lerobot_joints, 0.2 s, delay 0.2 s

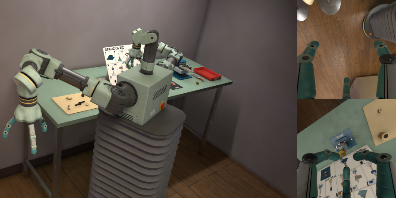R joints 71 84 -55 101 -139 136 135, 368 -525 180, -1 2 -100, 98 19 -1, 37, tips 0 -26 133, 23 13 133, -23 14 133. L joints 108 19 70 111 29 119 95, 186 578 258, 0 0 -100, 0 -100 0, 142, tips 0 82 147, 71 -41 147, -71 -41 147. Torso joints 383. Base. Camera -564 1287 987, 35 -82 -45, -87 -46 18
{"right_j1.pos": 71.3, "right_j2.pos": 84.1, "right_j3.pos": -54.8, "right_j4.pos": 101.3, "right_j5.pos": -138.5, "right_j6.pos": 136.1, "right_j7.pos": 135.3, "right_grip.pos": 26, "right_thumb_x.pos": 0.0, "right_thumb_y.pos": -26.4, "right_thumb_z.pos": 132.7, "right_index_x.pos": 23.1, "right_index_y.pos": 13.2, "right_index_z.pos": 132.7, "right_middle_x.pos": -23.2, "right_middle_y.pos": 13.6, "right_middle_z.pos": 132.5, "left_j1.pos": 107.9, "left_j2.pos": 19.2, "left_j3.pos": 70.2, "left_j4.pos": 111.3, "left_j5.pos": 29.1, "left_j6.pos": 118.6, "left_j7.pos": 95.3, "left_grip.pos": 100, "left_thumb_x.pos": 0.0, "left_thumb_y.pos": 82.0, "left_thumb_z.pos": 146.6, "left_index_x.pos": 71.1, "left_index_y.pos": -41.1, "left_index_z.pos": 146.5, "left_middle_x.pos": -71.1, "left_middle_y.pos": -41.0, "left_middle_z.pos": 146.5, "t1.pos": 383.0, "forward.pos": 0.0, "left.pos": 0.0, "turn_left.pos": 0.0}

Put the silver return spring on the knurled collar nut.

{"right_j1.pos": 72.0, "right_j2.pos": 72.6, "right_j3.pos": -54.4, "right_j4.pos": 111.8, "right_j5.pos": -141.2, "right_j6.pos": 140.4, "right_j7.pos": 140.7, "right_grip.pos": 26, "right_thumb_x.pos": 0.0, "right_thumb_y.pos": -26.7, "right_thumb_z.pos": 132.2, "right_index_x.pos": 23.1, "right_index_y.pos": 13.3, "right_index_z.pos": 132.7, "right_middle_x.pos": -22.6, "right_middle_y.pos": 14.1, "right_middle_z.pos": 131.8, "left_j1.pos": 107.9, "left_j2.pos": 19.3, "left_j3.pos": 70.2, "left_j4.pos": 111.3, "left_j5.pos": 29.1, "left_j6.pos": 118.5, "left_j7.pos": 95.3, "left_grip.pos": 100, "left_thumb_x.pos": 0.0, "left_thumb_y.pos": 82.0, "left_thumb_z.pos": 146.6, "left_index_x.pos": 71.1, "left_index_y.pos": -41.1, "left_index_z.pos": 146.5, "left_middle_x.pos": -71.1, "left_middle_y.pos": -41.1, "left_middle_z.pos": 146.5, "t1.pos": 383.0, "forward.pos": 0.0, "left.pos": 0.2, "turn_left.pos": 0.0}
